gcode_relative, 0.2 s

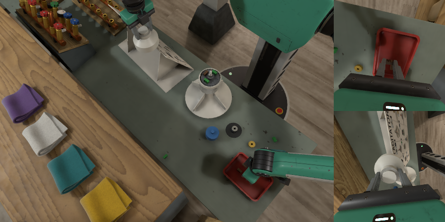R 446 -311 363, -1 1 -100, -100 8 1, 51. L 490 314 59, -1 0 -100, 100 4 -1, 21. Camera 757 266 1076, -19 -35 -92, -72 68 -11

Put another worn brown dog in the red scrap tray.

T1 G91 G1 X-0.1 Y-0.1 Z0.0 A0.0 B0.0 C0.0 S41.3
T2 G91 G1 X0.0 Y0.5 Z-1.0 A0.0 B0.0 C0.0 S0.0
